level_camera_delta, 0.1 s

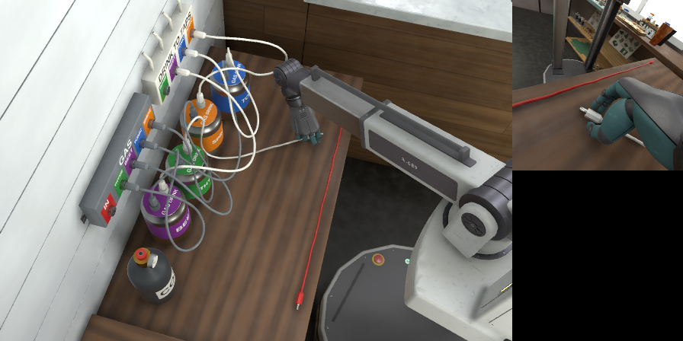R 181 1378 909, 20 97 10, 28 4 -96, 27, tips 15 26 122, 23 68 123, 7 68 122, -9 31 78, -18 32 70. Base. Camera 2155, 0 87 49, 100 0 0

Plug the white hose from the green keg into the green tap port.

R500502500500499500499t500500500i500499500m500500501r500499499l500500500 B500500500
